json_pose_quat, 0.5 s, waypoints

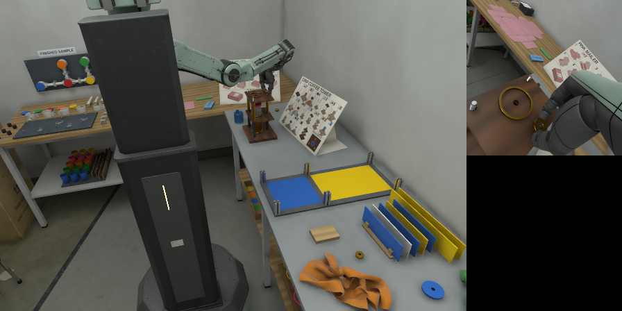R 485 -561 263, 0 0 -100, 94 34 0, 11, tips 18 34 149, 23 75 150, 8 54 85, -13 50 74. Base. Camera -1051 -116 885, 83 -13 -54, -19 -98 -7
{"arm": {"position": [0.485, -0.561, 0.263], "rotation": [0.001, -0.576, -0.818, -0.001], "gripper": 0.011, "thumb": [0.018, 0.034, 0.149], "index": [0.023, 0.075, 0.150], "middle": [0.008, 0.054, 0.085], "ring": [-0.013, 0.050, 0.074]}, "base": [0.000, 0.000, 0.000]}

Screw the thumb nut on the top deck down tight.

{"arm": {"position": [0.484, -0.561, 0.263], "gripper": 0.019, "thumb": [0.015, 0.029, 0.149], "index": [0.026, 0.080, 0.151], "middle": [0.008, 0.054, 0.084]}}
